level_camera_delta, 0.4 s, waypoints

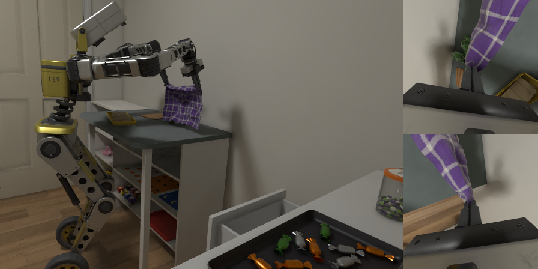R -14 81 1426, 34 90 29, 68 -45 58, 3. L -207 81 1654, 34 90 29, -69 45 -58, 2. Base. Camera 1142, 2 23 97, 100 -7 0

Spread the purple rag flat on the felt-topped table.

R470520480501500498501 L470520480501500498498 B500500500
